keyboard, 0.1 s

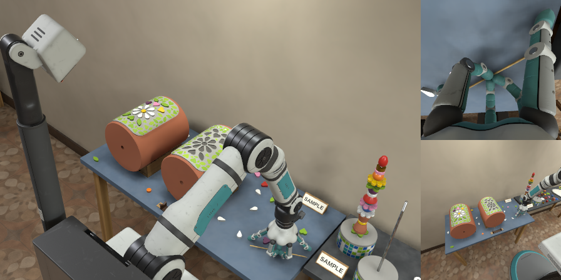R 291 1296 1063, 1 100 1, -19 1 -98, 2, tips 0 -7 132, 102 -33 138, 7 8 133, -6 7 133, -104 -34 137. Base. Camera 1298, 3 61 79, 100 -4 0

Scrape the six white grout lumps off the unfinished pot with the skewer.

> r2 x2
